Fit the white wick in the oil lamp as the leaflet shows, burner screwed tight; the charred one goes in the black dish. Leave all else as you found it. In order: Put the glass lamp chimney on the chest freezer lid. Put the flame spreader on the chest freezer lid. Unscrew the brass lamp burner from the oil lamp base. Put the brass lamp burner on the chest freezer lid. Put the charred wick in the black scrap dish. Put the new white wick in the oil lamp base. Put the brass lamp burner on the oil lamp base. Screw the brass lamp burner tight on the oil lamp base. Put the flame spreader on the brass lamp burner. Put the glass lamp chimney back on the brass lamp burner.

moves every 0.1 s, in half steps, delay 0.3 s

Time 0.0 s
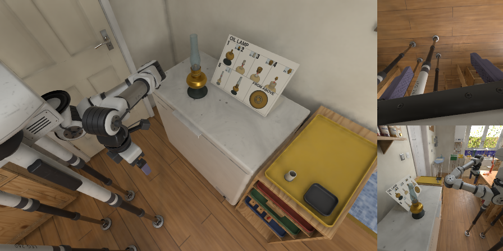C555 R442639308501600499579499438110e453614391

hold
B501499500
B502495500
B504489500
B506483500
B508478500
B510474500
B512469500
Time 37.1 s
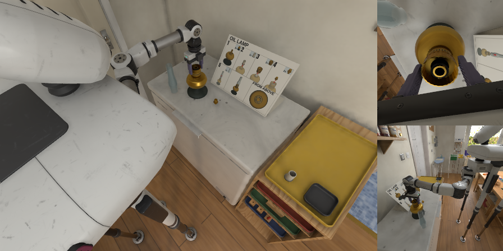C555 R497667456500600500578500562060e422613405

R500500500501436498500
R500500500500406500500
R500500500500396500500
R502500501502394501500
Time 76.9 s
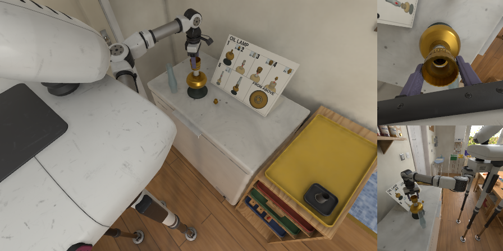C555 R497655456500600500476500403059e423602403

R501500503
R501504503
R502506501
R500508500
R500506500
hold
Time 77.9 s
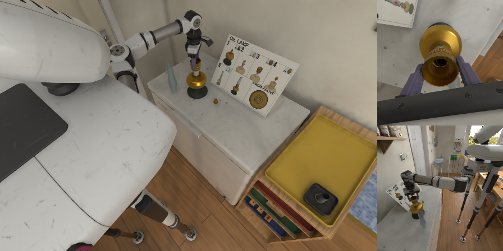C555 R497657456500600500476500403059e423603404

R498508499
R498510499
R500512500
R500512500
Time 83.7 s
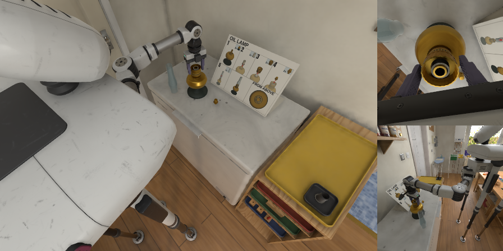C555 R497667456500600500588500548070e422618406

R500500500502392501500
R500498500502392501500
R500498500500392500500
R500500500501392498500
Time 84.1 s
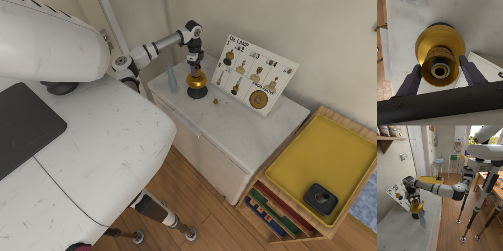C555 R497667456500600500529500596070e422616406

R500500500500392500500
R500500500500394500500
R500498500500394500500e501494498
R500498500500392500500
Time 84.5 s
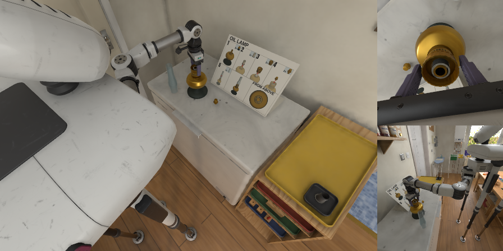C555 R497667456500600500454500589070e421614406

R500500500500392500500
R500500500502392501500
R500500500500392500500
R500498500500392500500e500494500
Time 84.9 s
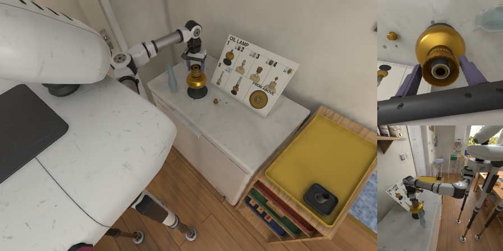C555 R497667456500600499405501531070e422613405

R499500502500392500500
R500500500500392500500
R500500500500392500500
R500498500500400500500
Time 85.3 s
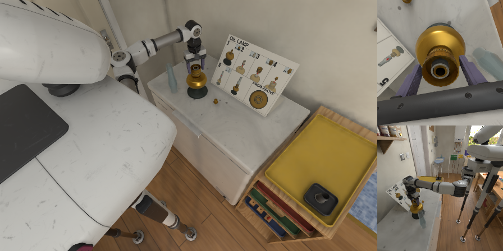C555 R497667456501600500410500456070e421610405

R500498500500436500500
R500500500500474500500
hold
hold
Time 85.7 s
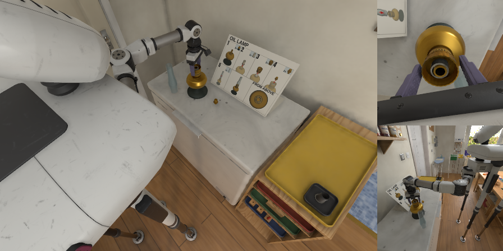C555 R497667456501600500465500406070e422608404

R500500500500502500477
hold
R500500500500500500500
hold
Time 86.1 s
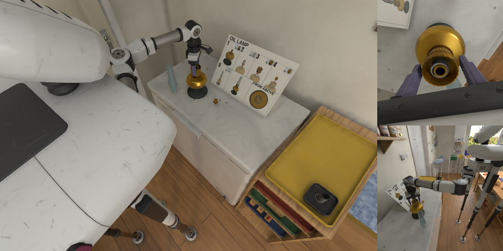C555 R497667456501600500476500403070e422607404

hold
hold
R502500501500508500500
R502500501500542500500
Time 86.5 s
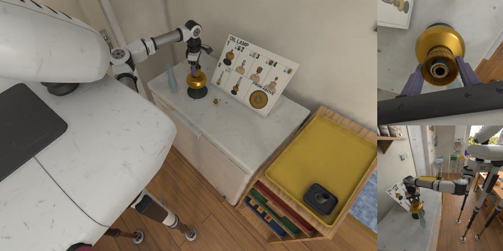C555 R497667456501600500476500403058e422607404

R500500500500582500500
R500500500500604500500
R500500500500608500500
R500500500500608500500
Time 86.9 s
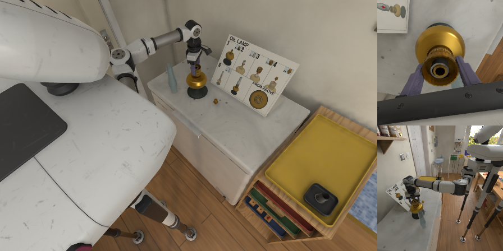C555 R497667456501600500457500410058e422608404

R500500500500608500500
R500502500500608500500
R500502500500608500500
R500502500500608500500
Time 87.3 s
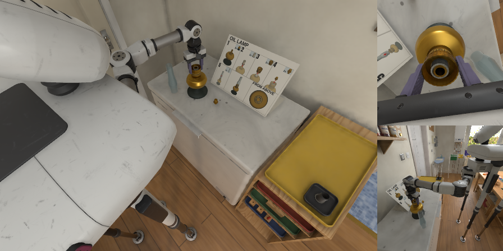C555 R497667456501600500406500465058e421610405

R500502500500608500500
R500502500500608500500
R500502500500608500500
R500502500500608500500
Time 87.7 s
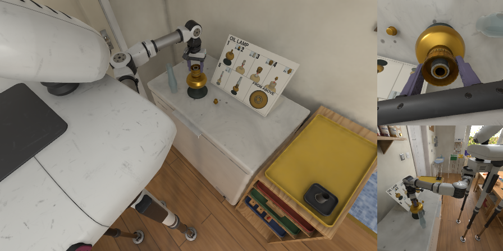C555 R497667456500600500409500540058e421612405

R500502500500608500500
R500502500500608500500
R500502500500608500500e501518503
R501502498500608500500
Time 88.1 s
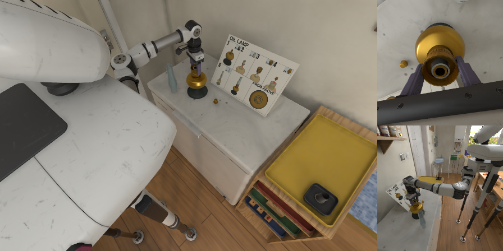C555 R496667456500600500463500593058e421614405

R501502498500608500500
R501502498500608500500
R500502500498608499500
R500502500498608499500
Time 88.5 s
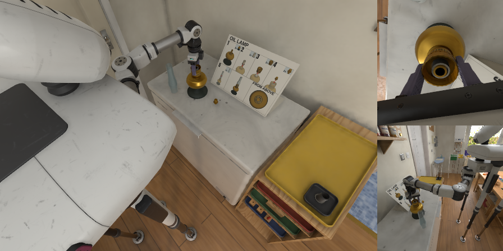C555 R496667456500600500538500592058e421617406

R501502498500600500515
R501502498500564500512
R501502498500526500500
hold
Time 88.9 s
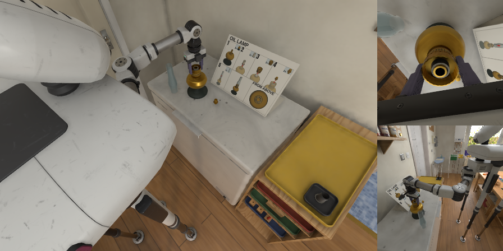C555 R497667456500600500592500540058e421618406

R500500500500492500500
R499500502500456500500
R499500502500418500500
R500498500500396500500
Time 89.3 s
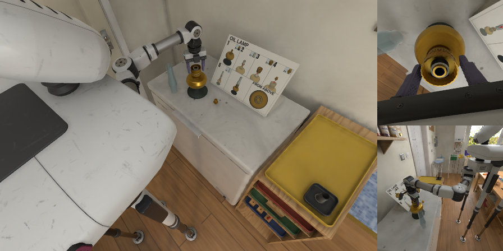C555 R497667456500600500598500521070e421618406

R500500500500392500500
R500500500500392500500
R500500500500392500500
R500498500500392500500
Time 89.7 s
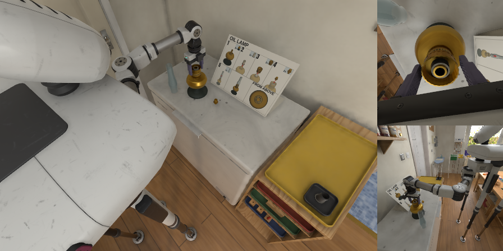C555 R497667456500600500570500571070e421617406

R500500500500392500500e500498500
R500500500500392500500
R500500500500392500500
R500500500500394500500
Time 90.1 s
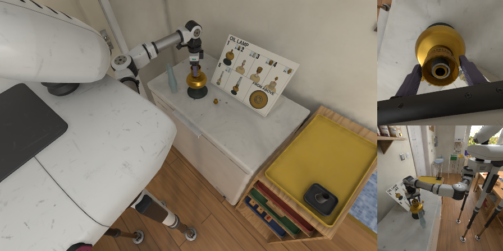C555 R497667456500600500500500600070e421615406

R500500500500394500500
R500500500500392500500
R500500500500392500500
R500500500500392500500
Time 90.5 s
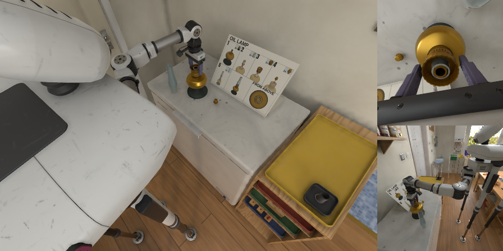C555 R497667456500600500431501572070e421614406

R500500500502392501500e501492498
R500500500500392500500
R500498500500392500500
R500498500500392500500
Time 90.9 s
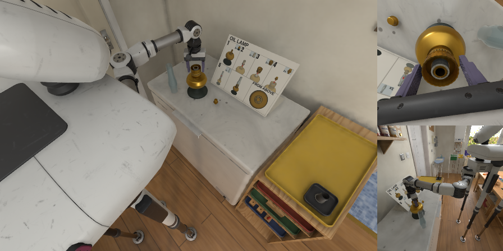C555 R497667456501600500400501503070e421612405

R502500501500392500500
R502500501500392500500
R500498500500400500500e503490499
R500500500500436500500
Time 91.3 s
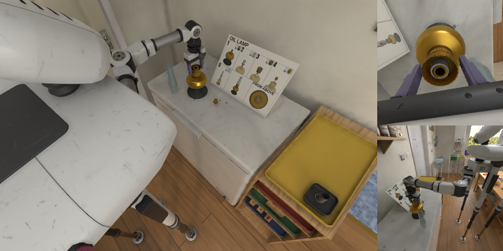C555 R497667456501600500427500432070e421610405

R500502500500474500500
hold
R500500500
R500500500500502500477
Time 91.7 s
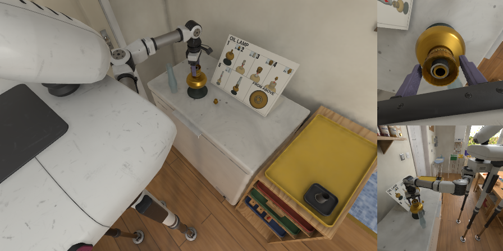C555 R497667456501600500475500403070e422608404

R498500499
hold
hold
hold
R500500500500500500490
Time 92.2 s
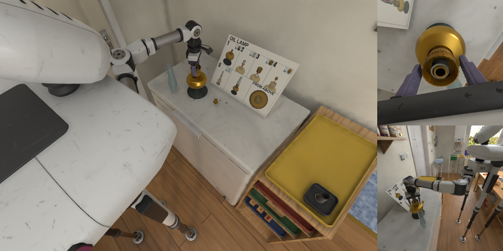C555 R497667456501600500475500403070e422608404

R500500500500500500490
R500500500500522500490
R500500500499564502500
R500500500499596502500
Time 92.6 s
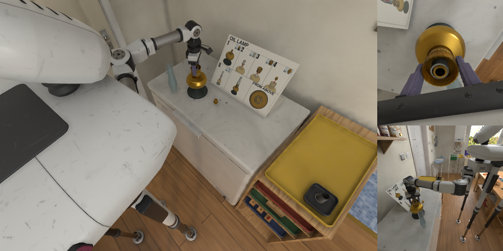C555 R497667456501600500475500403059e422608404

R500500500500606500500
R500500500500606500500
R500500500499608502500
R500500500499608502500
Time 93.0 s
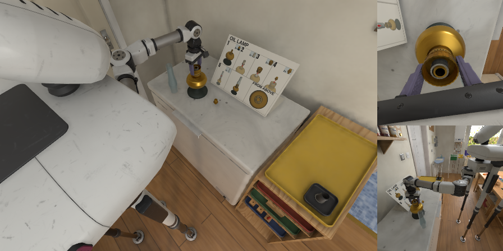C555 R497667456500600500433500426059e422609405

R500500500499608502500
R500500500499608502500
R500500500499608502500
R500500500499608502500
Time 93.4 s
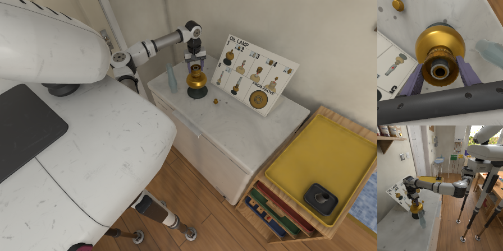C555 R497667456501600500400501493059e421611405

R500500500500608500500
R500502500500606500500
R500502500500606500500
R500502500500608500500
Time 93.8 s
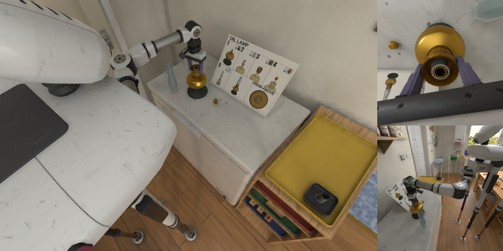C555 R497667456500600500424500565059e421613405

R500502500500608500500
R500502500500608500500
R500502500500608500500
R500502500500608500500
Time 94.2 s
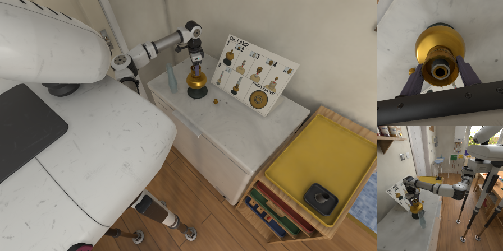C555 R496667456500600500490500600059e421615406

R501502498500608500500
R501502498500592500500
R501502498500564500500
R500502500500538500500
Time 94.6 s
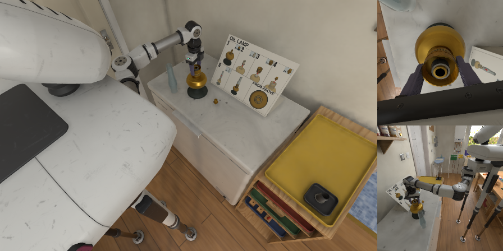C555 R496667456500600500562500578059e421617406

R500502500500524500500
R500502500500518500500
R501502498500516500500
R501502498500512500500
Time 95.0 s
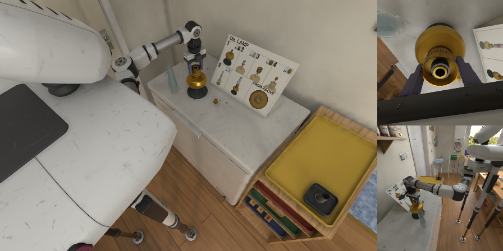C555 R496667456500600500588500547059e421617406

R501502498500510500500
R501502498500508500500
R501502498500506500500
R501502498500506500500
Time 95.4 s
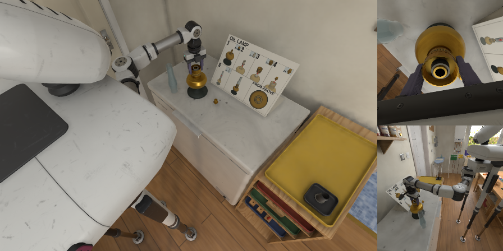C555 R496667456500600500592500539059e421617406

R501502498500506500500
R501502498500506500500
R500502500500506500500
R500502500498508499500
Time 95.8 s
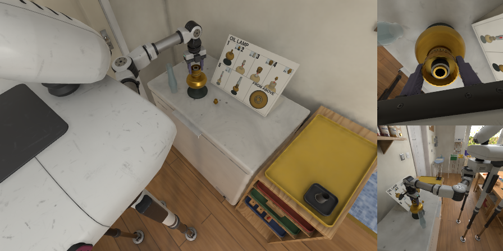C555 R497667456500600500594500535059e421617406

R500502500498508499500
R500502500500508500500
hold
R500502500500506500500
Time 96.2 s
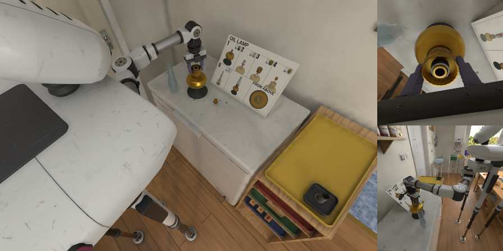C555 R497667456501600500595499532059e421618406

R500502500500506500500
R500502500500508500500
R500502500500508500500
R500502500500508500500
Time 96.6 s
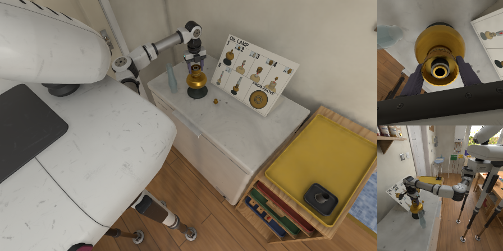C555 R497667456501600500596499529059e421618406

R500502500500508500500
R500502500500508500500
R500502500500508500500
R500500500500500500500
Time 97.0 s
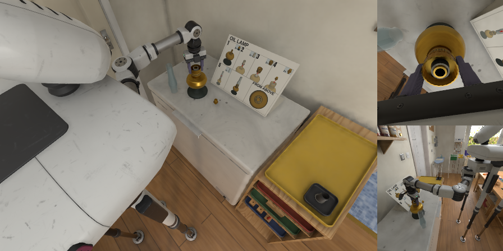C555 R497668456501600500596499526059e421618406

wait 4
R500500500500498500520
hold
hold
hold
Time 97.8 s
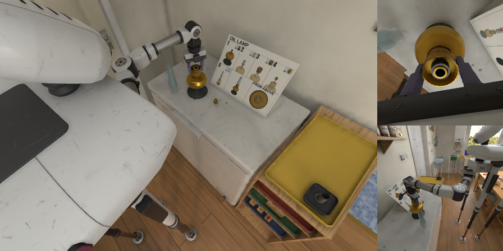C555 R496668456501600500597499525059e421618406

hold
hold
R500496500
R500480500
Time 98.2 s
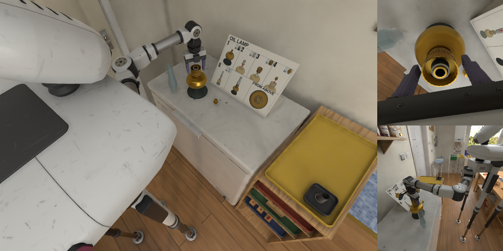C555 R497668456501600500597499525079e421618406

R503462495
R517442482
R533436464500500500464
R553458444
R569488428
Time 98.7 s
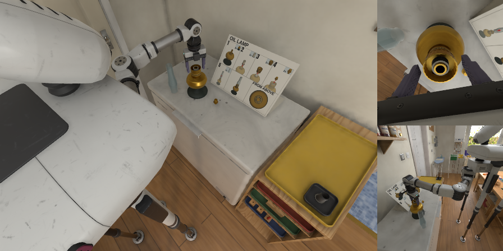C555 R497664456501600500597499526079e421616406

R573518421
R570538426
R561562437
R550582446
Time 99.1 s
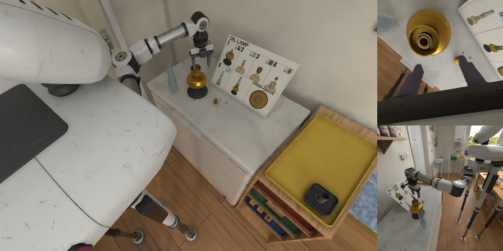C555 R506655445500600500597499526061e425611406

R536596459
R526604472
R515606484500500500500
R508598491
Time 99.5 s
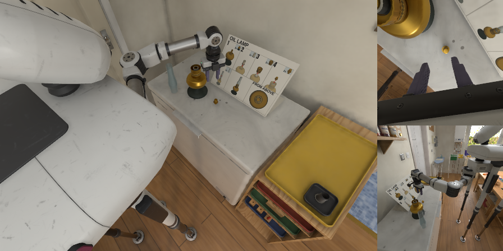C555 R519667431500600500597500526043e431615408

R503576495
R501552498
R500524500
R500508500
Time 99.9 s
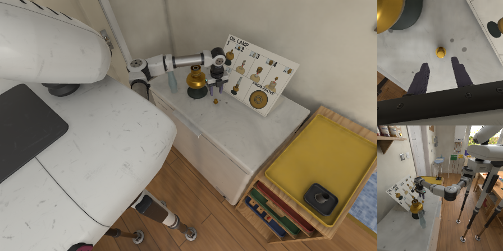C555 R523688427500600500597500526043e434625410

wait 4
R499498502
hold
hold
hold
